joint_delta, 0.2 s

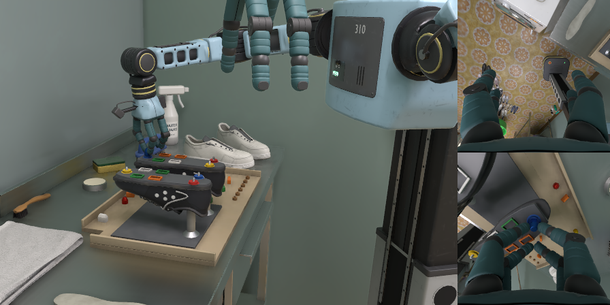R joints 73 54 -81 87 82 -94 96, 487 -319 1081, -15 -7 -99, 44 -90 0, 10, tips 18 -13 131, 19 13 130, -19 8 129, -19 -8 129. L joints -11 128 20 93 -52 93 -75, 429 388 1362, 0 0 -100, 0 -100 0, 112, tips 19 66 131, 19 -66 131, -19 -66 131, -19 66 131. Torso joints 890. Base. Camera 574 853 1413, -23 -93 -28, -97 23 3

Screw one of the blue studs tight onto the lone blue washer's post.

R491502513483548515839490t500503499i500494498m500500500r500500500 L498502501497501501499500 T499 B500500500
